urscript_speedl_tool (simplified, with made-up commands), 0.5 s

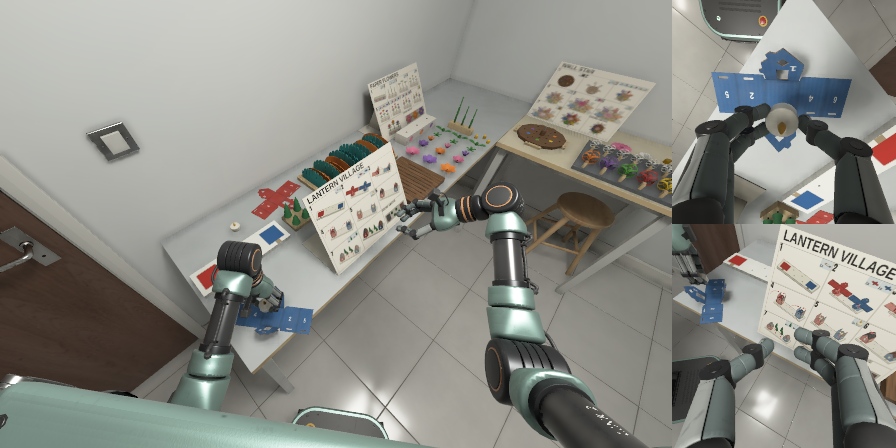R 181 533 453, -73 62 30, 27 -14 95, 22, tips 0 -20 145, 12 19 147, -12 19 146. L -200 696 292, 0 100 0, -99 0 12, 27, tips 0 22 145, 12 -22 146, -12 -22 146. Base. Camera 795, 0 77 64, 100 0 0

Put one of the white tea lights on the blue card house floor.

right: speedl(in_tool([0.000, 0.000, 0.000, 0.00, 0.00, 0.00]), a=5)
right: rq_move(211)
right: set_thumb([0.000, 0.000, 0.000])
right: set_index([0.000, 0.000, 0.000])
right: set_middle([0.000, 0.000, 0.000])
left: speedl(in_tool([0.000, -0.003, 0.131, 0.00, 0.00, 0.00]), a=5)
left: rq_move(230)
left: set_thumb([0.000, 0.000, 0.000])
left: set_index([0.000, 0.000, 0.000])
left: set_middle([0.000, 0.000, 0.000])
set_base([0.000, 0.000, 0.000])
